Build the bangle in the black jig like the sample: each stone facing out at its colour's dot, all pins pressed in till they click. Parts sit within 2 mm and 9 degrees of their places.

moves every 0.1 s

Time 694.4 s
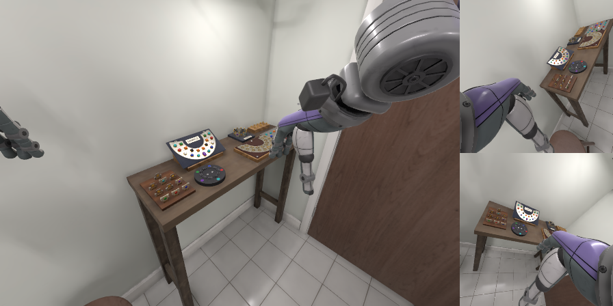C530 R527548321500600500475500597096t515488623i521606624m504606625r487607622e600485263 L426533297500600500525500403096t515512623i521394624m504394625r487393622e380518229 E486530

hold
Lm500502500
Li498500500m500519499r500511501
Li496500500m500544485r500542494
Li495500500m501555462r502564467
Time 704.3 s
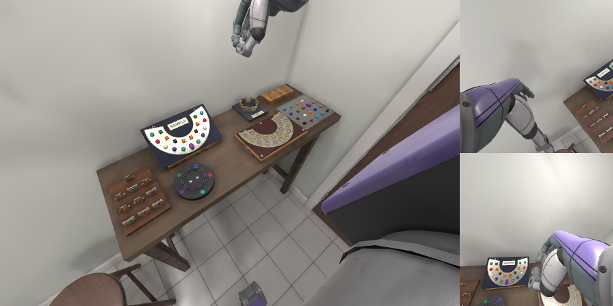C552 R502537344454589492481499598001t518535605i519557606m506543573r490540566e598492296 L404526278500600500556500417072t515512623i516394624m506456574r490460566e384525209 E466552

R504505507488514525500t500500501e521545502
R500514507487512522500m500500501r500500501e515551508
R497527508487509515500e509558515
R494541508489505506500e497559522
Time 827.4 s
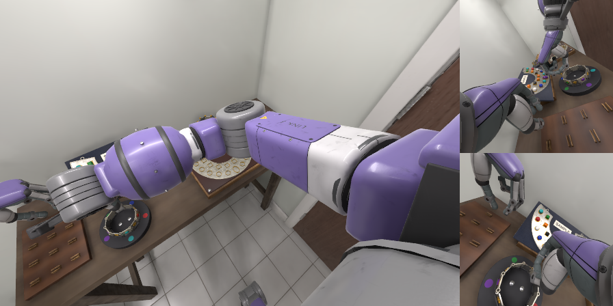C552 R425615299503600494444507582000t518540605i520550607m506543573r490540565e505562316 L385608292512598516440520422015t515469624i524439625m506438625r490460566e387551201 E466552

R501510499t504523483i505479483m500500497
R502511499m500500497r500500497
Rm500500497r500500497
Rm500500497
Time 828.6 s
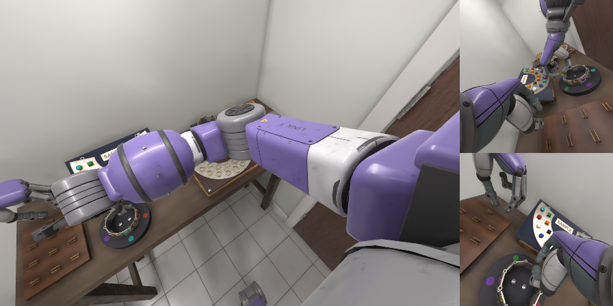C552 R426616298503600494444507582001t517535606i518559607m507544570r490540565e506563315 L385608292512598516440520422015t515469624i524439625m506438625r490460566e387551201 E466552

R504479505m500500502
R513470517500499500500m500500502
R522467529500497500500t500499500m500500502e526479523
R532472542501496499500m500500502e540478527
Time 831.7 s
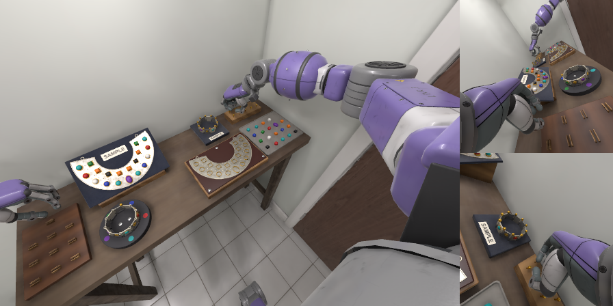C552 R503616396506599512410500544004t517533606i518561608m507543574r490540566e567548327 L385608292512598516440520422015t515469624i524439625m506438625r490460566e387551201 E466552

R498509496501500499500
R498512496
R499512498
R501508500
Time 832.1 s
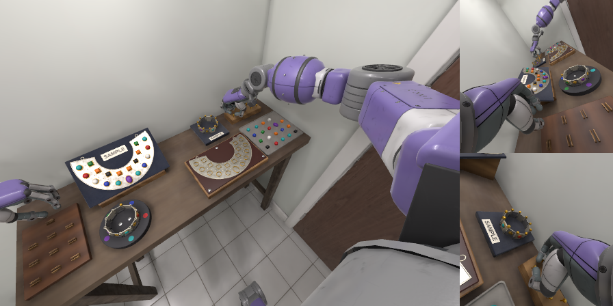C552 R502620395507599513410500544004t517533606i518561608m507543574r490540566e567549326 L385608292512598516440520422015t515469624i524439625m506438625r490460566e387551201 E466552

hold
hold
hold
Rt500505500i500495500
hold
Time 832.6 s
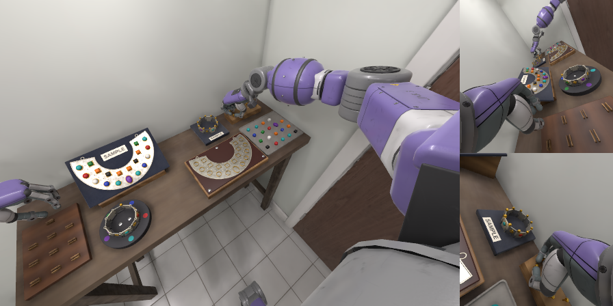C552 R502620395507599513410500544001t517535606i518559608m507543574r490540566e566550326 L385608292512598516440520422015t515469624i524439625m506438625r490460566e387551201 E466552

Ri500495500
Rt500497500i501495500
Ri500499500
Rt501500498i501498498m500500499r500500499
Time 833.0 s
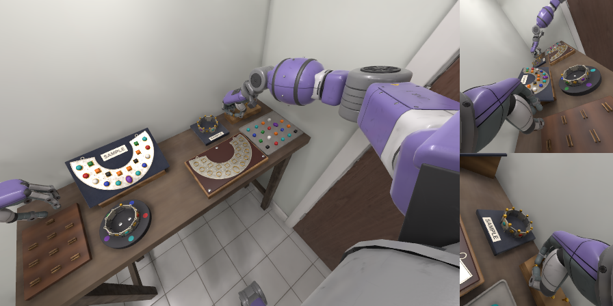C552 R502620395506599513410500544000t517534607i519555608m507543574r490540566e566550326 L385608292512598516440520422015t515469624i524439625m506438625r490460566e387551201 E466552

Rt500503498i500498497m500500497r500500497
Rt500504498i500496498
R500498500t500503499i500497499m500500497r500500497
R500493500m500500497r500500497
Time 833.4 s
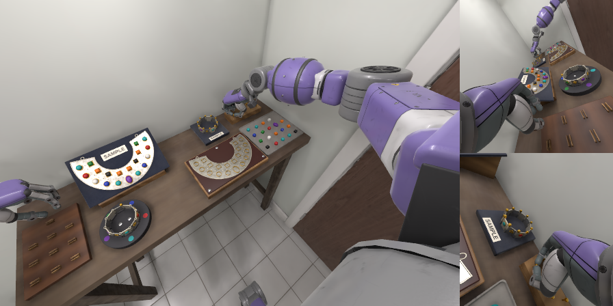C552 R502620395507599513410500544000t517536605i519553607m507544571r490540563e566550326 L385608292512598516440520422015t515469624i524439625m506438625r490460566e387551201 E466552

R500488500m500500497
R500484500t501503499m500500497r500500497
R499481499m500500497r500501498e505488501
R498478497
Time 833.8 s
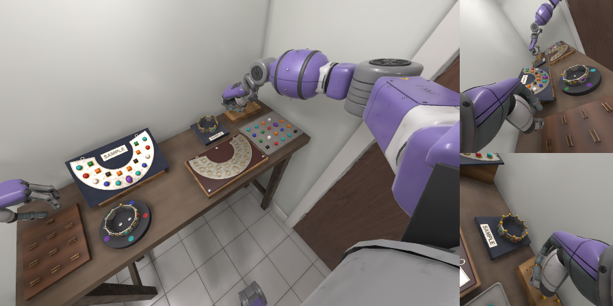C552 R502613395506599513410500544000t518536606i519553607m507544567r490541559e568547326 L385608292512598516440520422015t515469624i524439625m506438625r490460566e387551201 E466552

R491474488
R481471474499501500500t500503499m500501499r500501499
R471473461500504500500
R464482451500506500500
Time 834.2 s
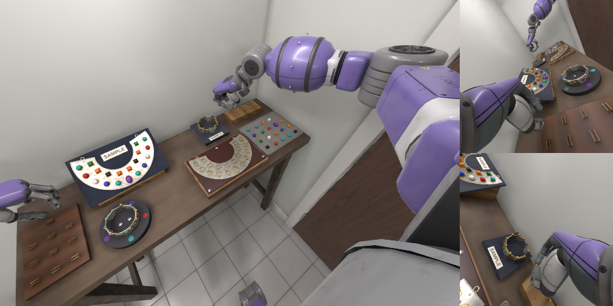C552 R494602384507599513412500547000t517536606i519554607m507545565r490542558e572541326 L385608292512598516440520422015t515469624i524439625m506438625r490460566e387551201 E466552

R459492445499507500500
R457497443499509500500
R458500444500511500500e479506507
R459500445500512501500e471508508
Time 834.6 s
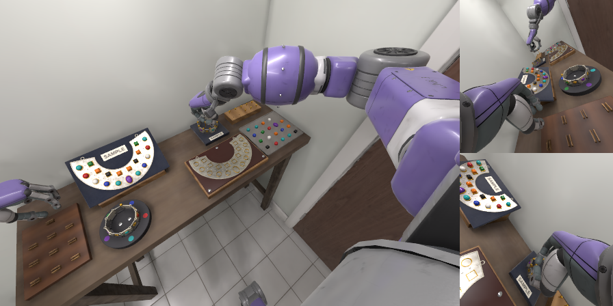C552 R477601360509599512418500558000t517536606i519554607m507545565r490542558e568543328 L385608292512598516440520422015t515469624i524439625m506438625r490460566e387551201 E466552

R459500445499512501500e463511508
R458500444499512500500e454515507
R459501445500512500500e447515505
R459500445500512500500e441515502
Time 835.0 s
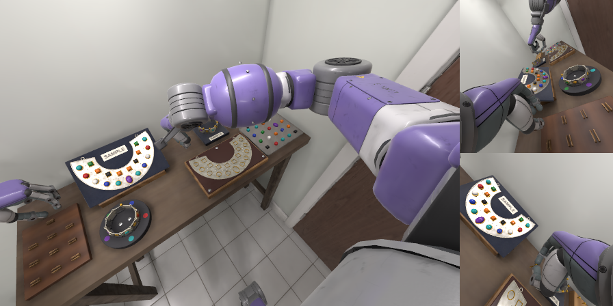C552 R460601338510599510429500571000t517536606i519554607m507545565r490542558e550548330 L385608292512598516440520422015t515469624i524439625m506438625r490460566e387551201 E466552

R458500443500512500500e436515497
R458500444500511500500e433515490
R458502444500509500500e433514483
R459506444499507500500e435514477
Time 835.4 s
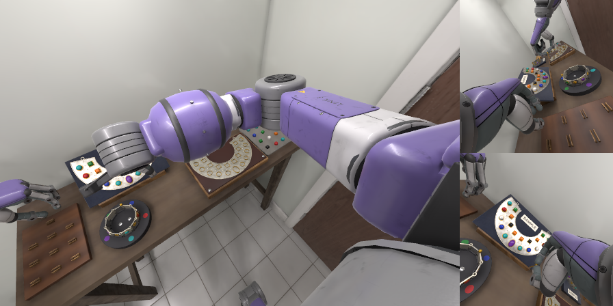C552 R443602315511599509440500580000t517536606i519554607m507545565r490542558e524554327 L385608292512598516440520422015t515469624i524439625m506438625r490460566e387551201 E466552

R463512450500505500500e444514474
R470520458500503500500e456516473
R479522471500502500500e472514479
R489519484
